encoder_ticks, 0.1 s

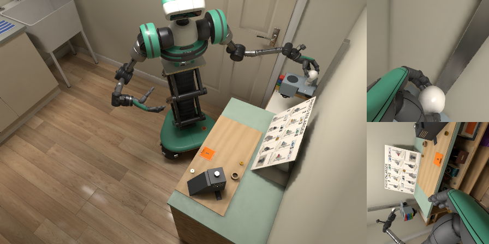R joints -10 37 30 114 115 -89 65, 346 -250 1103, -22 96 16, 71 27 -65, 96, tips 15 -12 123, 21 106 124, 4 106 125, -13 107 122, -28 104 102. L joints -2 30 51 100 17 -59 75, 389 715 1016, 78 8 -62, 12 -99 3, 49, tips 15 -15 124, 24 -79 125, 6 -78 125, -10 -43 56, -22 -42 51. Torso joints 317. Base. Camera 1228 -334 2064, -57 14 -81, 29 95 -4
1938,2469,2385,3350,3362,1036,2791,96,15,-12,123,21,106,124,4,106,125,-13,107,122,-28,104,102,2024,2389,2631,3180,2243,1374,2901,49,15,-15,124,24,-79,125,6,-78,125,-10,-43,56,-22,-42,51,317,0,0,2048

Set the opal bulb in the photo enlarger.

1940,2470,2382,3350,3361,1038,2792,96,15,-12,123,21,106,124,4,106,125,-13,107,122,-28,104,102,1986,2439,2656,3121,2422,1412,2760,34,14,-33,121,22,-71,124,6,-70,123,-10,-43,56,-22,-42,50,317,0,0,2048
